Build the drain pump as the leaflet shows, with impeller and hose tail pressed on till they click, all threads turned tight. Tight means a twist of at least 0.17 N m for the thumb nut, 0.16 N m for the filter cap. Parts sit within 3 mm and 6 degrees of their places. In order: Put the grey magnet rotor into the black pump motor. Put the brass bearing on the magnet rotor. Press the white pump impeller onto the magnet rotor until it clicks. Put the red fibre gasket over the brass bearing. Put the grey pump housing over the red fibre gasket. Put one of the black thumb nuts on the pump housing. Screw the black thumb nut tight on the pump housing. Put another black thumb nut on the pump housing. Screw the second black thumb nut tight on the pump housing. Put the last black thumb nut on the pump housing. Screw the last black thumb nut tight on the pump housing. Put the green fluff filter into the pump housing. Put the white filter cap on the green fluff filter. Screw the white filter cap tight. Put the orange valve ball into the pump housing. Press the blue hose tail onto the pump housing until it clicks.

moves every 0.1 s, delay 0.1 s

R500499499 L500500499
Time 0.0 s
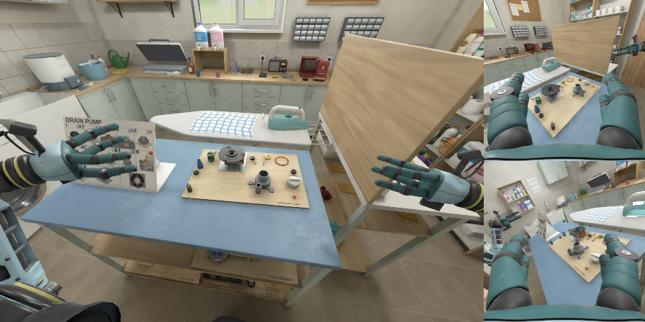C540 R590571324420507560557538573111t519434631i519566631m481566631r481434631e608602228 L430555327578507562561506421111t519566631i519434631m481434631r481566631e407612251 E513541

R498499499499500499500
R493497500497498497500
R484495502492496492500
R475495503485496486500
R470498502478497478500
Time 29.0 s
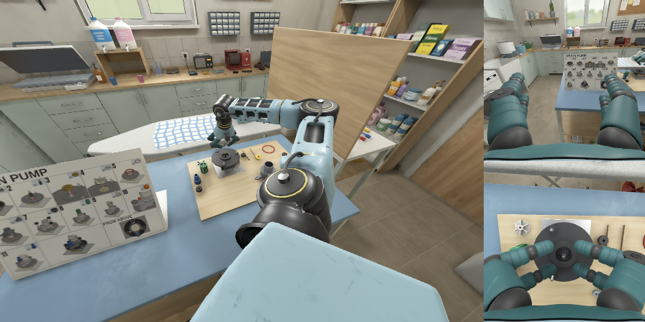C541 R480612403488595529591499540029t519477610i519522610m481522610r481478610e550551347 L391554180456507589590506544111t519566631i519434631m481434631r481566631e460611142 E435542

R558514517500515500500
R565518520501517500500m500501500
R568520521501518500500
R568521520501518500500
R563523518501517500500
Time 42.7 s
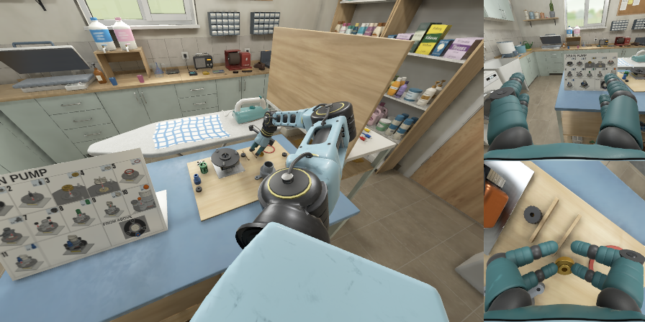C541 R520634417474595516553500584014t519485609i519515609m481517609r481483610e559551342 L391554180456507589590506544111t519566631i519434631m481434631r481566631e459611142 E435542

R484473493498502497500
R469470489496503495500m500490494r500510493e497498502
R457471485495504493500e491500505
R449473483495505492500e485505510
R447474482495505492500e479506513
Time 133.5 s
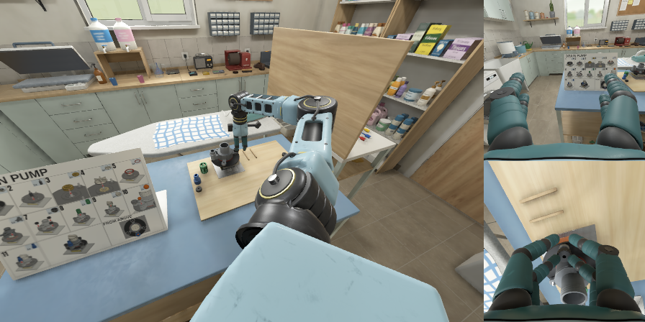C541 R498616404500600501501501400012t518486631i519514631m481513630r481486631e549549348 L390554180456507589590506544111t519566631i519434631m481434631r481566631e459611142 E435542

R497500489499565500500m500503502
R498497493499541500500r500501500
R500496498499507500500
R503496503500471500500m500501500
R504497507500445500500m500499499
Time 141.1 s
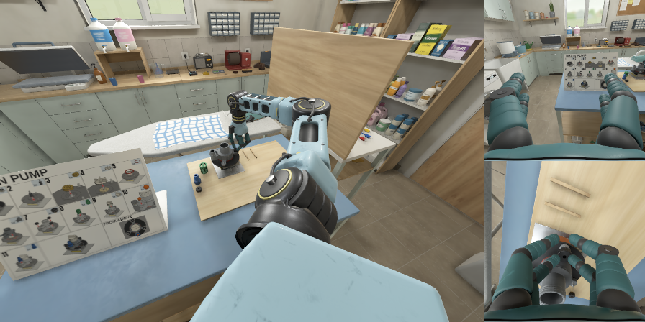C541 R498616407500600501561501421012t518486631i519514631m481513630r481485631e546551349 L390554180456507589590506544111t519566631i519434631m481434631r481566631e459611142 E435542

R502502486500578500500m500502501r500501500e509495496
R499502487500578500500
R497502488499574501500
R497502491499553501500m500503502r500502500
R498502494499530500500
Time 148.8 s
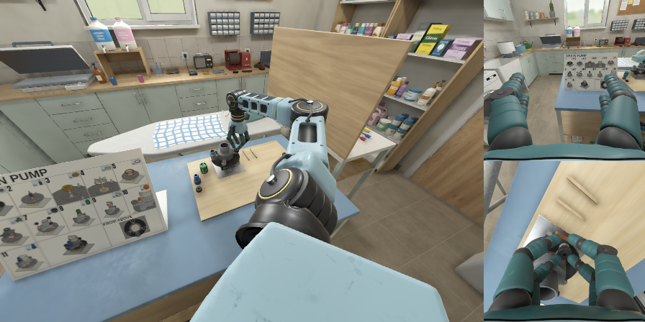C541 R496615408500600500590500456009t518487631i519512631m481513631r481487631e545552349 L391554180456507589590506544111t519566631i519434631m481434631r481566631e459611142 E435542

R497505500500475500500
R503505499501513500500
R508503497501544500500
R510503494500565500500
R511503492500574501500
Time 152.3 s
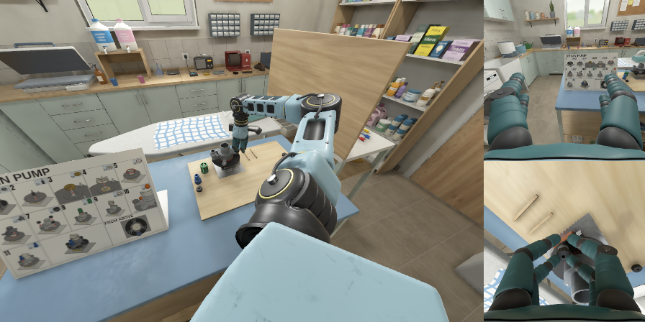C541 R499617404497600503472502404009t518487631i519512631m481510630r481486631e551547348 L391555181456507589590506544111t519566631i519434631m481434631r481566631e460612144 E435542

Rr500505501
R505515499497501497500m500507503
Rm500507503
Rm500507503
R503511499m500507503
R501504499m500508503r500505500
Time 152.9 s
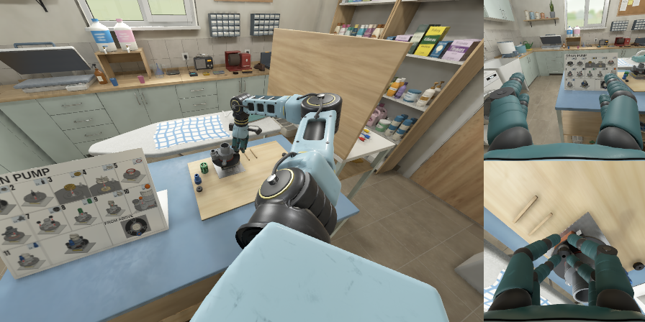C541 R499617404497600503471502404009t518487631i519512631m481511631r481487631e551547348 L391555181456507589590506544111t519566631i519434631m481434631r481566631e460612144 E435542

R500498499
R500495499
R500493501499487498500
R500494504500464499500r500502499
R500496507500443500500m500498499r500500499
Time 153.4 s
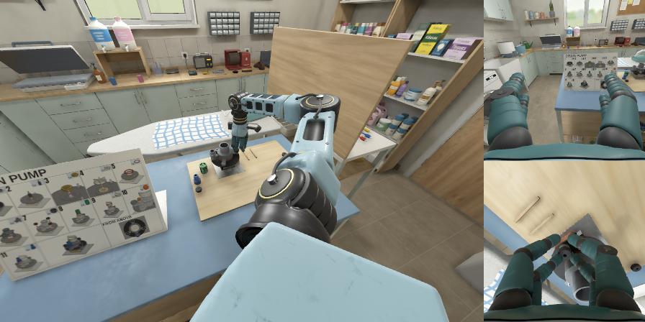C541 R498615403500600500477500403009t518487631i519512631m481518633r481490632e550548346 L391554180456507589590506544111t519566631i519434631m481434631r481566631e459611142 E435542

R499498509500430500500m500495498r500497500
R499503509500438500500r500497500
R500511506501460500500
R503515503501483500500m500498499
R504515501501500500500r500499500
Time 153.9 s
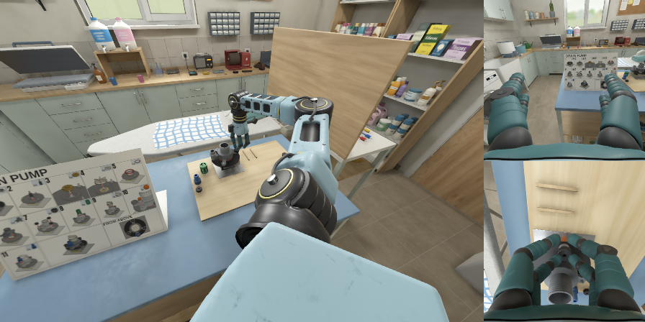C541 R498616406499600500551500414009t518487631i519512631m481514632r481489631e547551348 L391554180456507589590506544111t519566631i519434631m481434631r481566631e459611142 E435542

R505515498500518499500
R506515494500539499500
R506515491499556499500
R505515488499566499500
R503514489498558498500
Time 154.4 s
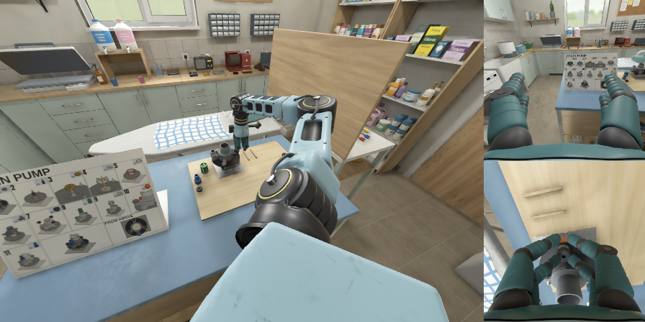C541 R499617406497600502513502401009t518487631i519512631m481512630r481487630e549549349 L391555181456507589590506544111t519566631i519434631m481434631r481566631e460612144 E435542

R503514493498538498500
R504514496497519497500r500501502
Rm500501502
hold
Rm500502502
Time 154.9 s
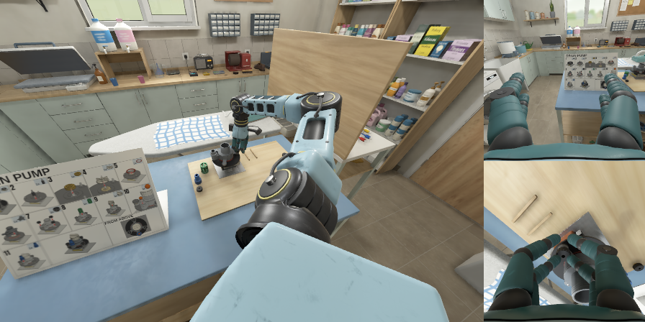C541 R499617403497600503471502404009t518487631i519512631m481511630r481487630e551547348 L391555181456507589590506544111t519566631i519434631m481434631r481566631e460612143 E435542

R505513499r500502503
R503507500
R501500500
R500496500m500502502
R501493500498497498500m500502501
R501494502499477499500
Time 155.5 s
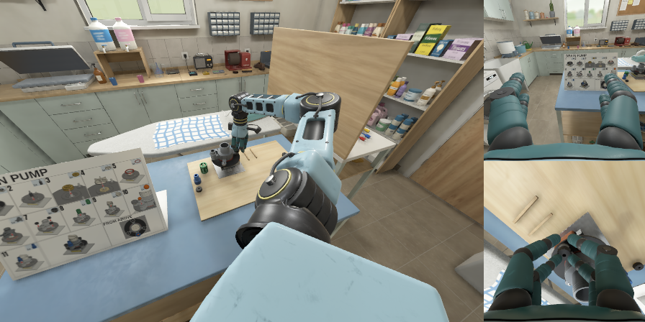C541 R498616403499600501471501404009t518487631i519512631m481513632r481489632e550547347 L391554180456507589590506544111t519566631i519434631m481434631r481566631e460611142 E435542

R501495506500453499500m500499499r500499500
R499497509500435499500r500499499
R498500510500431500500r500499498
R500507508500448500500
R501513505
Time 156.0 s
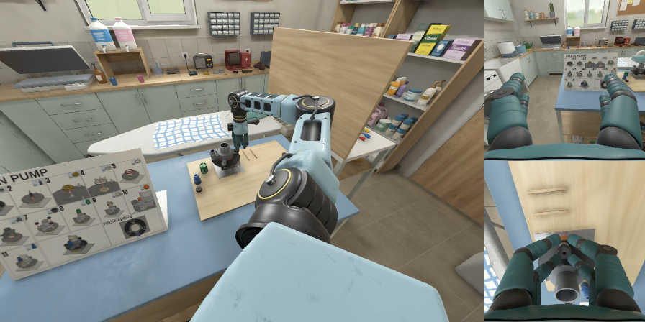C541 R498615406500600500539500408009t518487631i519512631m481513632r481488632e548549348 L391554180456507589590506544111t519566631i519434631m481434631r481566631e459611142 E435542

R504516501501492500500
R505515499501507500500
R506515496500528499500
R506515493500548499500
R504515490499563499500r500501501e508495496
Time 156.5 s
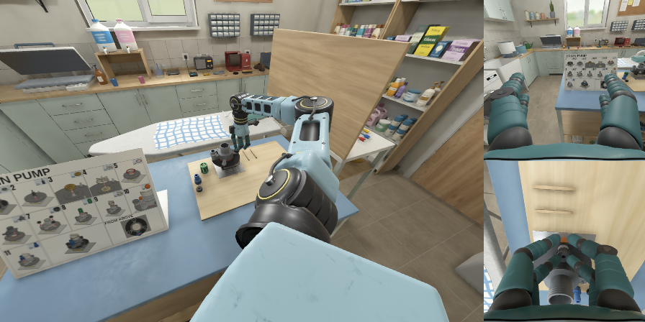C541 R499617407498600501539501408009t518487631i519512631m481510630r481487630e547550350 L391555181456507589590506544111t519566631i519434631m481434631r481566631e460612144 E435542

R503514488499566499500m500503502e508496496
R502514491498550498500m500504503r500501502
Rr500502502
Rm500505503
Rm500506503r500502502
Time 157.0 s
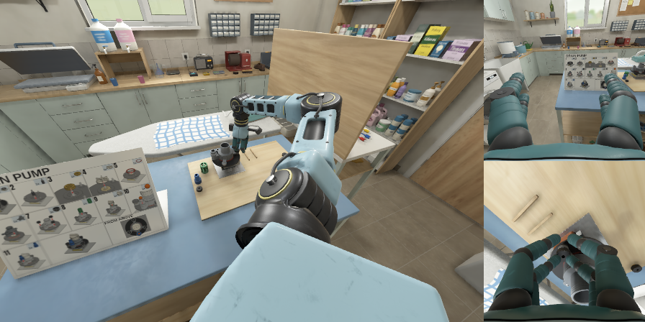C541 R499617404497600502472502404009t518487631i519512631m481510630r481487630e551547348 L391555181456507589590506544111t519566631i519434631m481434631r481566631e460612144 E435542

hold
Rm500506503r500502502
R502510499m500506503
R500503499m500507503
R499498500m500507503
R499494499498501498500m500507503
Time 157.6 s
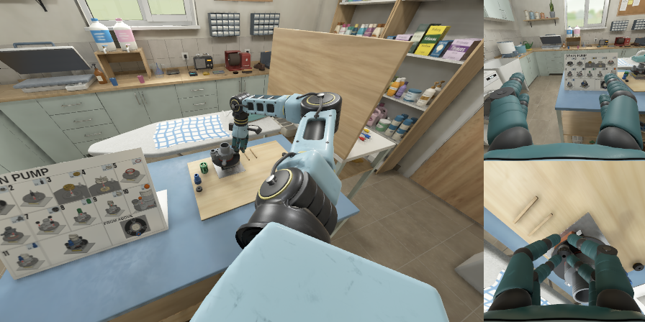C541 R499616403498600502471501404009t518487631i519512631m481512631r481488631e551547347 L391554180456507589590506544111t519566631i519434631m481434631r481566631e460611143 E435542

R500493500499490499500r500500501
R500494503500470499500m500501501
R501496506500452499500m500497498r500499499
R500498508500441499500m500495498
R500503508500448500500
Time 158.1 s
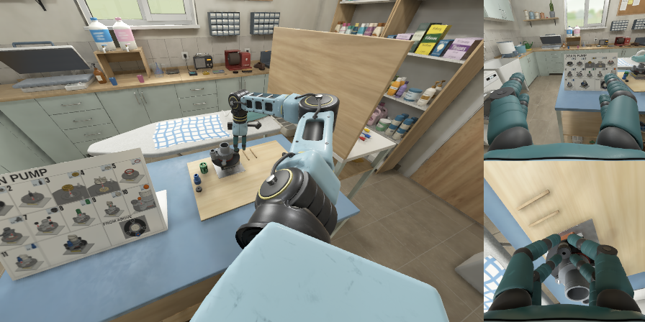C541 R498614404500600500505500400009t518487631i519512631m481516633r481488632e549548347 L391554180456507589590506544111t519566631i519434631m481434631r481566631e459611142 E435542

R501511506500466500500
R503516503500486500500
R505516500501501500500
R506517497501516499500
R506516495500533499500
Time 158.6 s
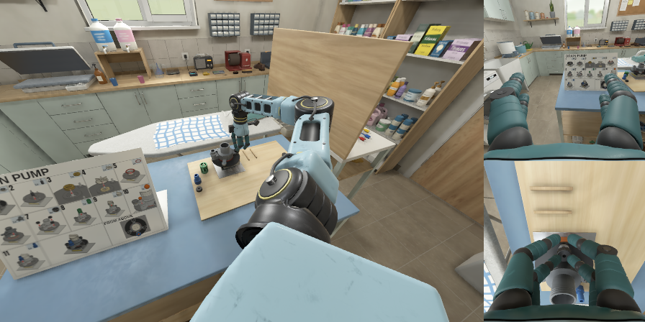C541 R499616407498600501539501408009t518487631i519512631m481512630r481487631e548550349 L391555181456507589590506544111t519566631i519434631m481434631r481566631e459612143 E435542

R505516492499547499500
R503516491498556499500m500503502
R503515491498549498500
R504515494498532497500m500504502
hold
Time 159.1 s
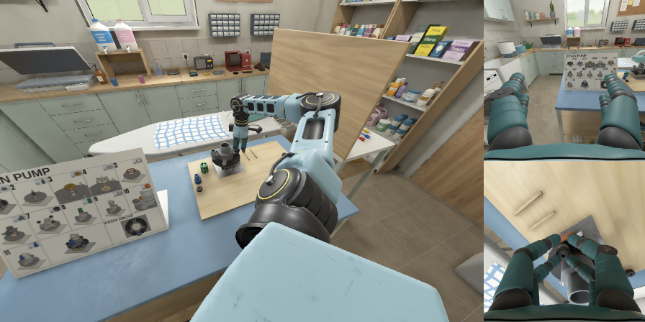C541 R499617404497600503479502402009t518487631i519512631m481510630r481486630e551547348 L391555181456507589590506544111t519566631i519434631m481434631r481566631e460612144 E435542

R504515498m500505503r500502502
hold
Rm500506503
R504515499497502497500m500506503r500502502
R504515498497507497500
R503515497497512497500m500507504
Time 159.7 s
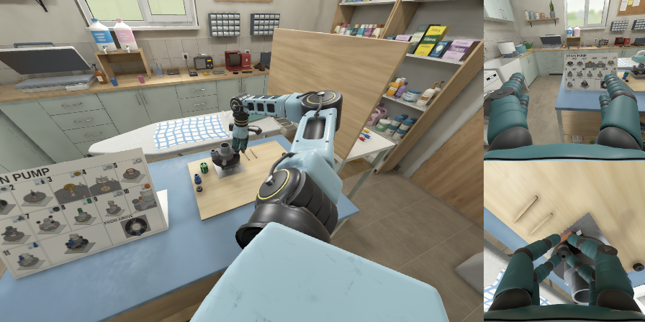C541 R499617404497600503471502404009t518487631i519512631m481511630r481487631e551546348 L391555181456507589590506544111t519566631i519434631m481434631r481566631e460612143 E435542

R503516496497511497500
Rm500507504
Rm500508504
Rr500502502
Rm500509504
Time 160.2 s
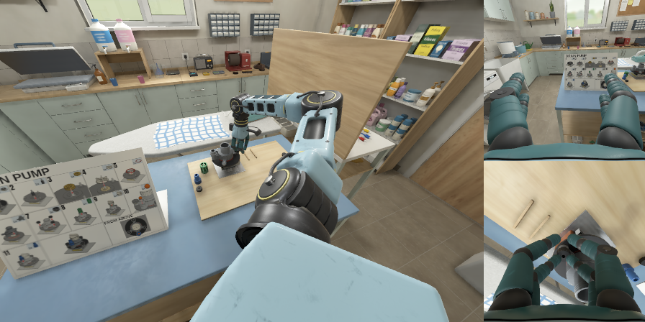C541 R499616403497600503461502408009t518487631i519512631m481510631r481487631e551546348 L391555181456507589590506544111t519566631i519434631m481434631r481566631e460612144 E435542

hold
R502511499t500488500i500512500m500523502r500488502
R500501500i500513501m500526502r500485502
R499494501497496497500i500511500m500529501r500482501
R500488503498487498500m500509499r500481502
R500482503499482499500m500496498r500488500
R501475500500484500500m500491499r500499499e502502500
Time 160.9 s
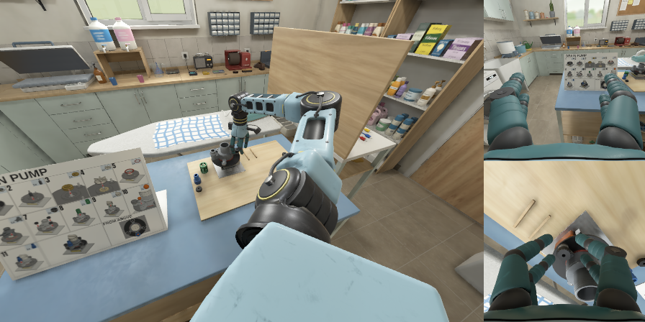C541 R498615402500600501466501406032t518476631i519524631m481535632r481474632e550546346 L391554180456507589590506544111t519566631i519434631m481434631r481566631e459611142 E435542

R502474499500484500500m500492499r500504499e502499499
R505478500500479500500r500505499e503500499
R510488502500472499500e504496497
R516497503500467500500e506496497
R520503504500465500500e508495495
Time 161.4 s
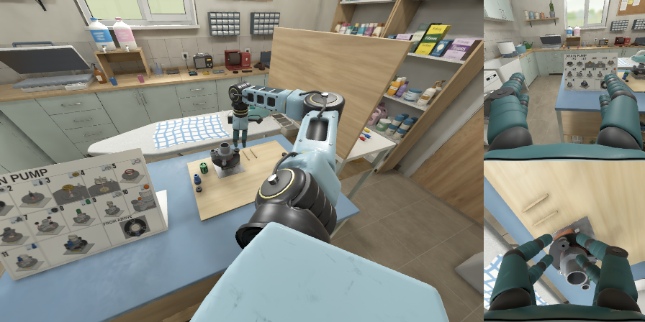C541 R499607403500600501490501401033t518475631i519525631m481526631r481474631e551546346 L391554180456507589590506544111t519566631i519434631m481434631r481566631e459611142 E435542

R523506504500464500500e508495495
R524507504500464500500e507493495
R524507504500464500500e507494495
R524507505500463499500
R524507505501463500500
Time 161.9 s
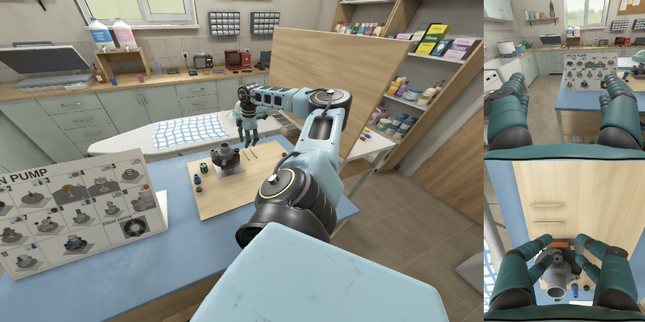C541 R508609405499600500544500410033t518475631i519525631m481526631r481475631e554544344 L391554180456507589590506544111t519566631i519434631m481434631r481566631e459611142 E435542

R524507505501463500500
R525507505501464500500
R524506504500464499500
R524506505500463499500
R524507505500463500500
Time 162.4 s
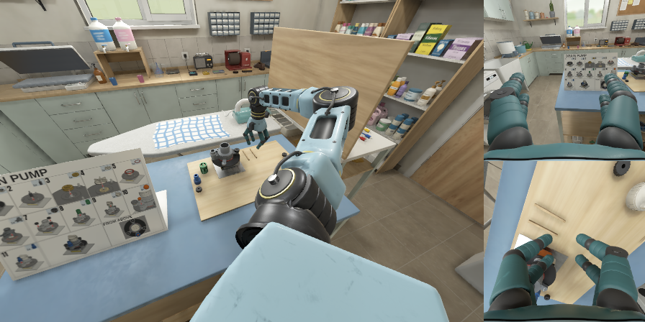C541 R518612407499600500583501444033t518475631i519525631m481526631r481475631e556542342 L391554180456507589590506544111t519566631i519434631m481434631r481566631e459611142 E435542

R524507505500463500500
R524507504500463500500
R524507504501463500500
R524507505501464500500
R524507505501464500500
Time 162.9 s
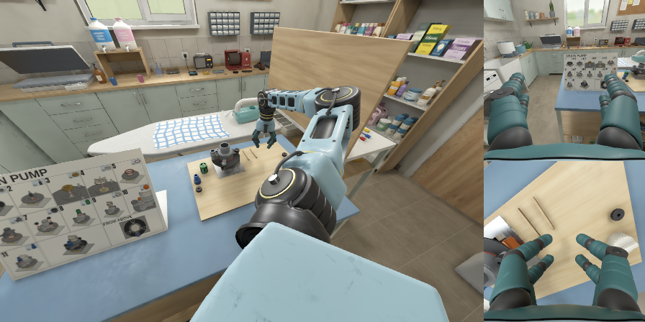C541 R528615410500600500600500493033t518475631i519525631m481526631r481475631e558542341 L391554180456507589590506544111t519566631i519434631m481434631r481566631e459611142 E435542

R524507505500464499500
R523506505500463499500
R524507505500463500500
R524507505500463500500
R524507504501463500500
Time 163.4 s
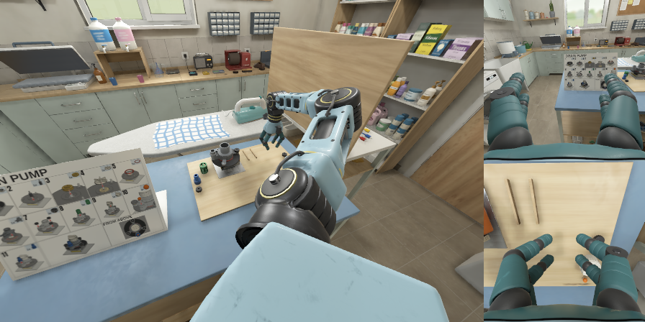C541 R537618412500600500590500544033t518475631i519525631m481525631r481475631e558543341 L391554180456507589590506544111t519566631i519434631m481434631r481566631e459611142 E435542

R524507504501463499500
R523506504501463500500e502508501
R523506505500464500500
R522507505500464500500
R520508504500466499500
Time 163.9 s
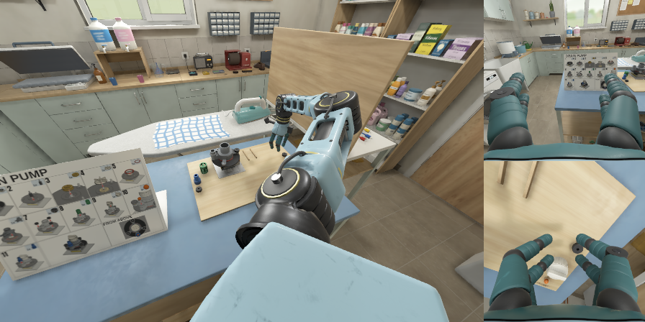C541 R547621414499600500556500583033t518475631i519525631m481525631r481475631e559545341 L391554180456507589590506544111t519566631i519434631m481434631r481566631e459611142 E435542

R516510503501471499500
R509513501501478499500
R504512500500486500500
hold
R501503499500497500500
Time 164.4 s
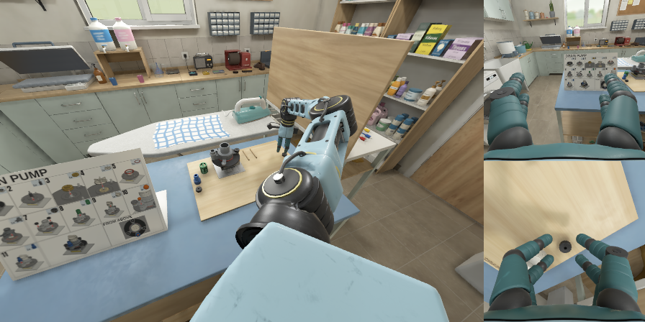C541 R552626416500600500521500598033t518475631i519525631m481525631r481475631e557548343 L390554180456507589590506544111t519566631i519434631m481434631r481566631e459611142 E435542

hold
hold
hold
R499510499
R499521500500500499500
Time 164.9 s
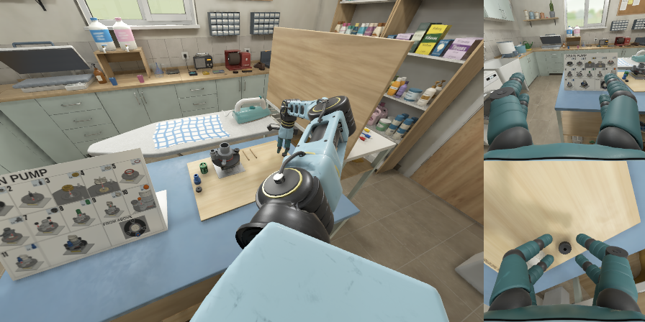C541 R553627416500600500518500598033t518475631i519525631m481525631r481475631e557548343 L390554180456507589590506544111t519566631i519434631m481434631r481566631e459611142 E435542

R499525500
R500522500
R500513500
hold
R500501499
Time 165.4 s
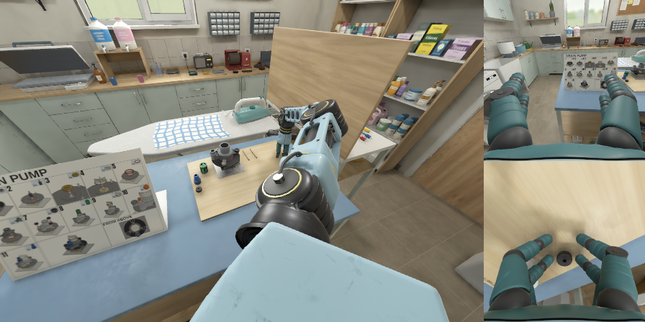C541 R553636416500600500518500598033t518475631i519525631m481525631r481475631e554552345 L391554180456507589590506544111t519566631i519434631m481434631r481566631e459611142 E435542

hold
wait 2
Rt500505500i500495500m500495500r500505500
hold
Rt500505500r500505500
Rt500505500i500495500m500495500r500505500
